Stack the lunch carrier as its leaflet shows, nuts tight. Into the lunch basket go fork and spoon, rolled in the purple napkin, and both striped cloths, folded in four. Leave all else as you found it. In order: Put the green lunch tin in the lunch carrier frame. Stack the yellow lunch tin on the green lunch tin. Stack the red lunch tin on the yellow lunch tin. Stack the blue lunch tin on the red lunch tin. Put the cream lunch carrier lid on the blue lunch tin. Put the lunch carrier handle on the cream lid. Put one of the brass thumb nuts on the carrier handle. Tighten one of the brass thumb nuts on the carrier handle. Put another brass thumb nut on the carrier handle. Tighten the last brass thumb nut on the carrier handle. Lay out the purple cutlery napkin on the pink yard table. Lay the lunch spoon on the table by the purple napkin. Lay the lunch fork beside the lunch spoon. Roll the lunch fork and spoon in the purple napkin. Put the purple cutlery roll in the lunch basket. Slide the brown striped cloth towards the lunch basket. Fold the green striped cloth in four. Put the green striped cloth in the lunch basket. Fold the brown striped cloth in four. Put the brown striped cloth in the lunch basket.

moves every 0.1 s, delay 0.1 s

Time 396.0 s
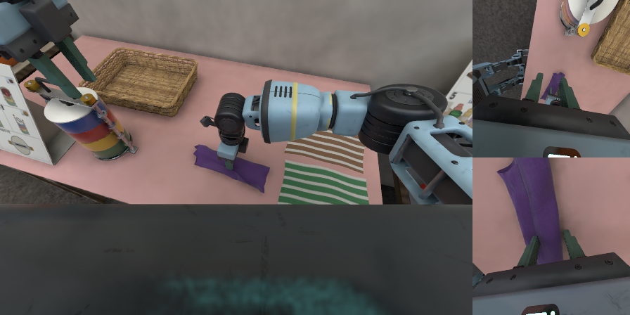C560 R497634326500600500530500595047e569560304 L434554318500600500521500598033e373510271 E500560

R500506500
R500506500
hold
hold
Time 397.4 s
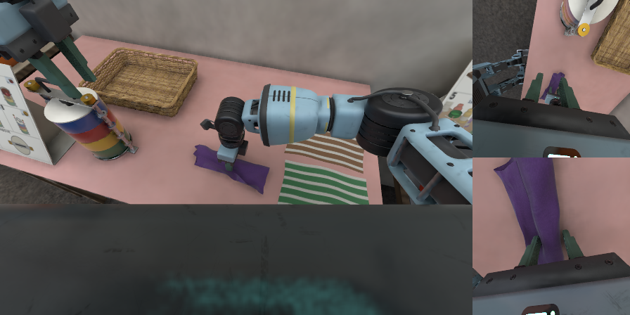C560 R497636325499600499530501595042e569561304 L434554318500600500521500598033e373510271 E500560

R499500498500500500497
R499500498
R499500499500500500497
hold
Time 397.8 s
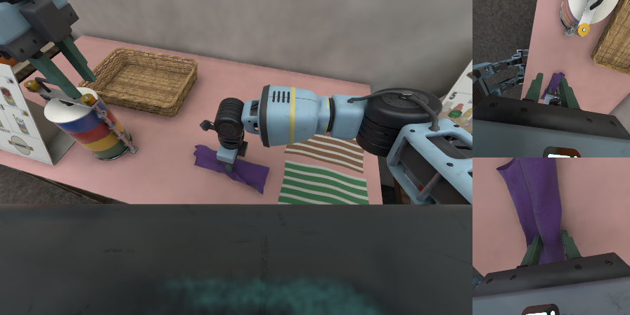C560 R496636324499600499531501595036e569561304 L434554318500600500521500598033e373510271 E500560

R500500500500500500497
R500500499
R500500499500500500497
hold
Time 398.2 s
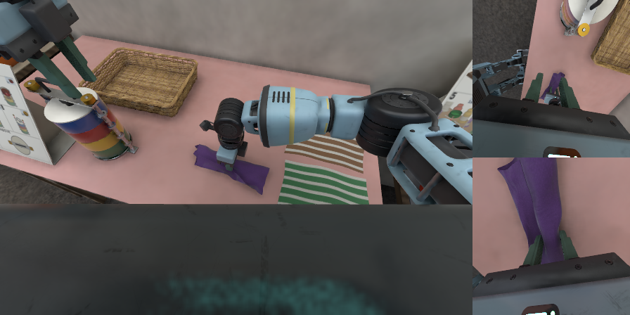C560 R496636324499600500531501595030e569561304 L434554318500600500521500598033e373510271 E500560

R500500500500500500497
hold
R500500500500500500497
hold
